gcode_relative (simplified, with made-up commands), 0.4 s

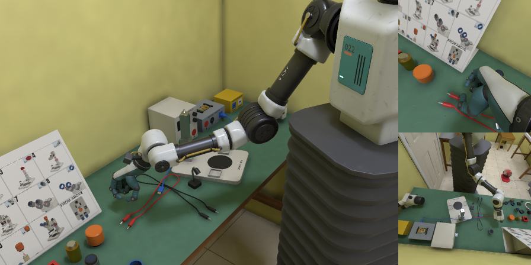R 564 -355 778, 19 31 -93, 65 -75 -12, 8, tips 17 30 107, 18 64 108, 6 43 74, -10 40 66, -22 39 59. Base. Camera 657 604 1570, -30 -81 -51, -93 37 -4

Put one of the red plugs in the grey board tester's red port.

G91 G1 X-3.6 Y-2.8 Z-8.7 A2.1 B-1.3 C7.9 S7.8
